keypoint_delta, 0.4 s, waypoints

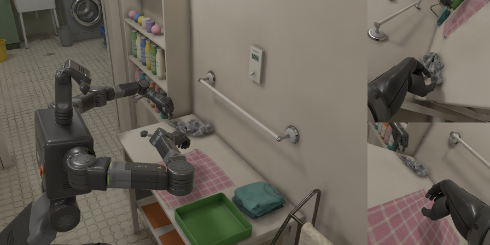R -53 1000 1465, 15 95 26, 47 -30 83, 30, tips 16 24 124, 21 69 126, 4 70 126, -13 70 122, -28 72 109. L -109 1049 1869, 41 91 -6, -70 36 62, 9, tips 14 -30 124, 16 -64 126, 6 -44 74, -10 -40 66, -21 -39 60. Base. Camera 1841, -1 50 86, 100 2 0

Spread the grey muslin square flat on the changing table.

R500500500t500500500i500500500m500500500r500500500l500499500 L487516510520494486529478483t501505500i499494500m500500500r500500500l500500500 B500500500
